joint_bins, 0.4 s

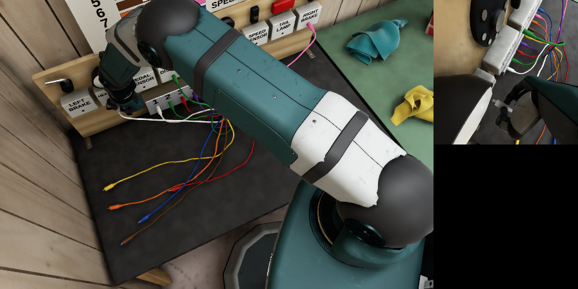R joints 16 72 72 24 131, 693 -168 178, 66 28 -70, -54 -47 -70, 0, tips 19 36 106, 19 56 108, 6 45 62. Torso joints 935. Base. Camera 188 181 990, 21 -39 -90, -92 -39 -4

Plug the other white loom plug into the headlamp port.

130 131 122 128 123 0 128 128 128 128 128 128 128 128 128 128 128 128 128
